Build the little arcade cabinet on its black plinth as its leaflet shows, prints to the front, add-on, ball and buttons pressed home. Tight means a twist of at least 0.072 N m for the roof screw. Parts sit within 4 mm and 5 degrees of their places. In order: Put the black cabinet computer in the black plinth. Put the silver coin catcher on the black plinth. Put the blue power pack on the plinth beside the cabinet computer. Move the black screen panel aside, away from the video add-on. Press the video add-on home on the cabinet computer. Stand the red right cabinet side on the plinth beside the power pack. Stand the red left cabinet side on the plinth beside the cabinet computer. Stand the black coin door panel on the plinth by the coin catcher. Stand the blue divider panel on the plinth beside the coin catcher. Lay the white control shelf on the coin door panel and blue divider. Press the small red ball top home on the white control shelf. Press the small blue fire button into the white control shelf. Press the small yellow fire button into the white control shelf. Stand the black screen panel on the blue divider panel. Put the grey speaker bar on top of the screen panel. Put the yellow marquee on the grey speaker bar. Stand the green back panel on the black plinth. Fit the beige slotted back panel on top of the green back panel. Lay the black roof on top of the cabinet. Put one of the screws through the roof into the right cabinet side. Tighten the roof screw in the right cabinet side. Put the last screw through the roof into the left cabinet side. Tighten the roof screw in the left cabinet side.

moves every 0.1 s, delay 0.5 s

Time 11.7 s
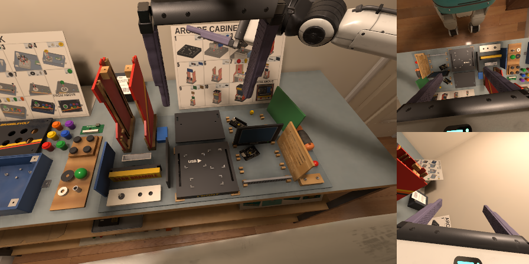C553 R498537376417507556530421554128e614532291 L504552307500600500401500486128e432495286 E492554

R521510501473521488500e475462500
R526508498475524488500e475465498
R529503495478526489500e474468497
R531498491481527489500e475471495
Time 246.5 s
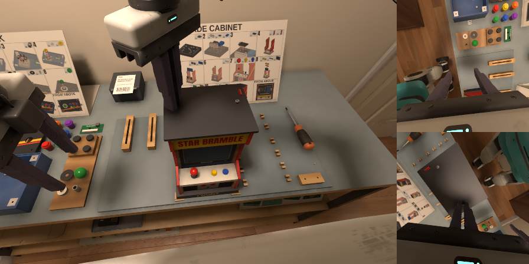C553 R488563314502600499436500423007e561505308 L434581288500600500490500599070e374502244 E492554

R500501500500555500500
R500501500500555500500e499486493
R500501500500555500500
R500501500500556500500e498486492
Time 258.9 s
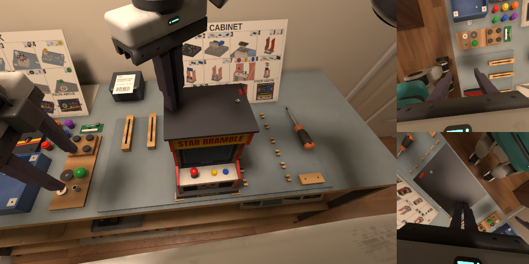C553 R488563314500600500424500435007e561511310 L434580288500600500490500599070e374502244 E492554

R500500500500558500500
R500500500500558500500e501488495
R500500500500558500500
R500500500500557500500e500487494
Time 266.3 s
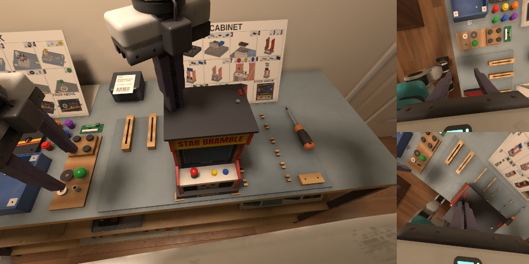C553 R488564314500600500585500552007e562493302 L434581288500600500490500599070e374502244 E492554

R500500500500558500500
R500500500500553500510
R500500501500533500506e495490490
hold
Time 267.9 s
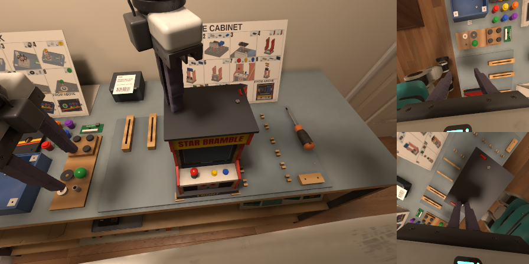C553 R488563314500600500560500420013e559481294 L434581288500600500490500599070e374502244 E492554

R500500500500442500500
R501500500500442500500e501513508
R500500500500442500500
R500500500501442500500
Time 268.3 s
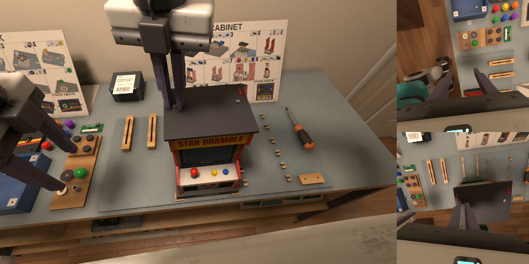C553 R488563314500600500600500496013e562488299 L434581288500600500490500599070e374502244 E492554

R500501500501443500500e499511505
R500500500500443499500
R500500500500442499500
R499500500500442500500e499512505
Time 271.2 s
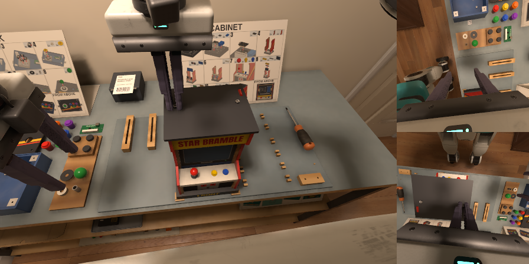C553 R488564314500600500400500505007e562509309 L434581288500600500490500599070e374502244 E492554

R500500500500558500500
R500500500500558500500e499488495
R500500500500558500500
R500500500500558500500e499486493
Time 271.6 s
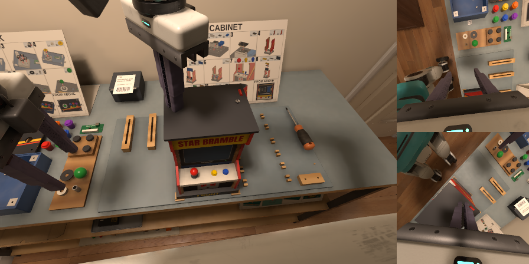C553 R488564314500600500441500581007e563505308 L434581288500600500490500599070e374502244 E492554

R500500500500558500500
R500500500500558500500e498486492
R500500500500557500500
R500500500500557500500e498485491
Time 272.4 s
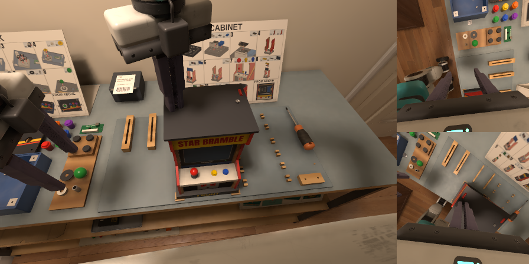C553 R488564314500600500591500542007e562493303 L434581288500600500490500599070e374502244 E492554

R500500500500558500500
R500500500500554500500
R500499500500533500500
R501499500500512500500
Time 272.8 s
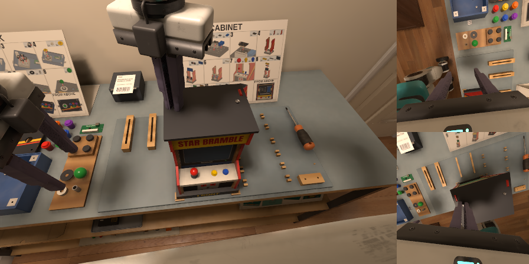C553 R488564314500600500590500457007e561487298 L434581288500600500490500599070e374502244 E492554

hold
hold
R500499500500499500510
R500500500500499500506
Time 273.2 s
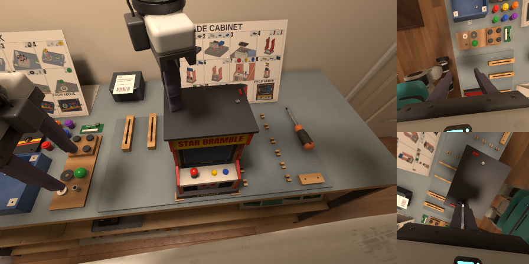C553 R488564314500600500532500405007e558480293 L434581288500600500490500599070e374502244 E492554

hold
hold
R501497500
R508484500500497500500e508493494
R517472500500493500500e518490491
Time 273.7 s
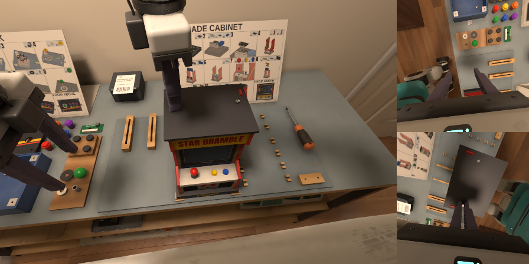C553 R488564314500600500527500404007e558480293 L434581288500600500490500599070e374502244 E492554

R531473499500487500500e532494492
R543481499500481500540e543500494
R548486500500479499540e546504493
R549486499500479499540e545507492
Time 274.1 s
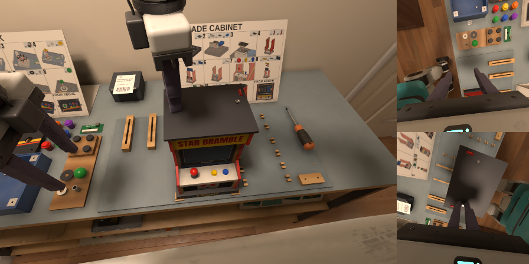C553 R488563314500600500528500404013e558480293 L434581288500600500490500599070e374502244 E492554

R548486499500479499540e544509490
R547486499499480499524e541510489
R543487499499482499500e535511489
R536490499500485499500
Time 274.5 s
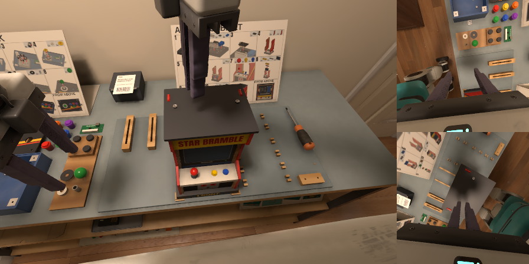C553 R501553314499600500546501411013e572477289 L434581288500600500490500599070e374502244 E492554

R526493500500489499500
R516495500500493499500
R507498500
R502499500499499499500
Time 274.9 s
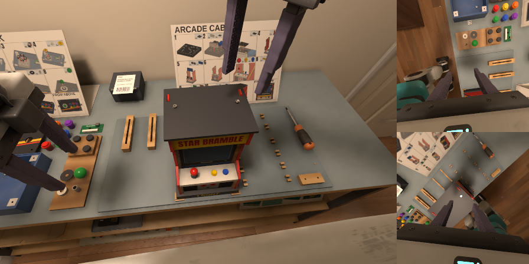C553 R522547313499600500571501430060e592481285 L434581288500600500490500599070e374502244 E492554

hold
hold
hold
hold
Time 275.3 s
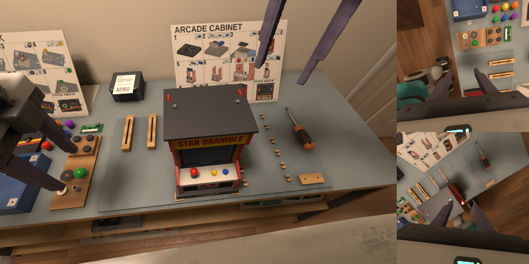C553 R534543313499600501582501443060e602485281 L434581288500600500490500599070e374502244 E492554

hold
hold
hold
hold
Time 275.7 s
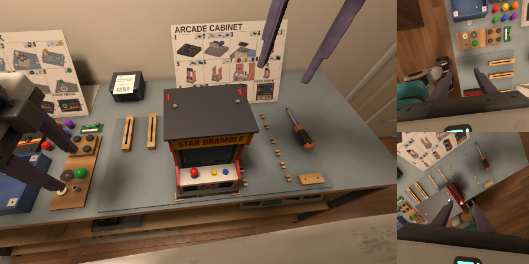C553 R534543313500600500583500444060e602485281 L434581288500600500490500599070e374502244 E492554

hold
hold
hold
hold
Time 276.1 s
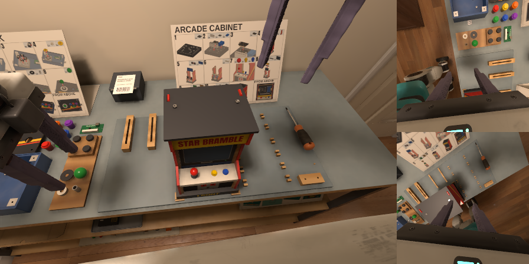C553 R534543313500600500583500444060e602485281 L434581288500600500490500599070e374502244 E492554

hold
hold
hold
hold
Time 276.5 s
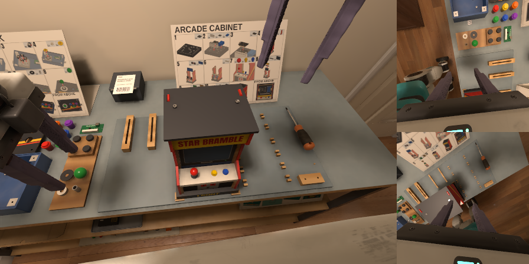C553 R534543313500600500583500444060e602485281 L434581288500600500490500599070e374502244 E492554

done
